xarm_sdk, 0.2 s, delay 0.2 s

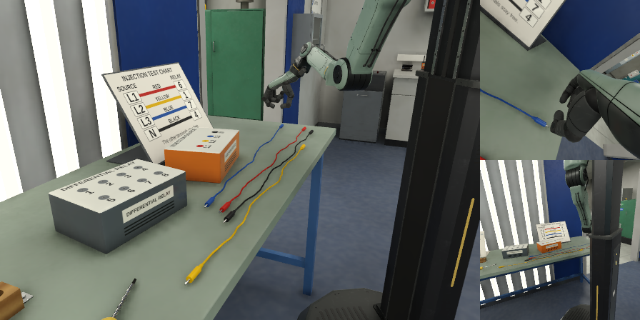R 242 -593 79, -2 -5 -100, 89 -46 1, 10, tips 22 36 128, 24 77 130, 8 52 90, -13 48 79. Base. Camera 584 905 400, -11 -93 -34, -99 12 0
arm.set_servo_cartesian([241.9, -593.3, 79.2, 179.6, 3.2, 62.7])
arm.set_gripper_position(73)
arm.move_thumb(22.1, 35.7, 128.3)
arm.move_index(23.6, 76.9, 130.3)
arm.move_middle(7.8, 52.4, 89.9)
arm.move_ring(-13.5, 48.4, 79.4)
base.move(0.0, 0.0, 0.0)

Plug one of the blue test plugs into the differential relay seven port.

arm.set_servo_cartesian([241.7, -592.6, 42.7, 180.3, 2.8, 62.2])
arm.set_gripper_position(74)
arm.move_thumb(22.2, 35.6, 127.8)
arm.move_index(23.5, 76.9, 130.3)
arm.move_middle(7.8, 52.5, 90.0)
base.move(0.1, 0.0, 0.0)
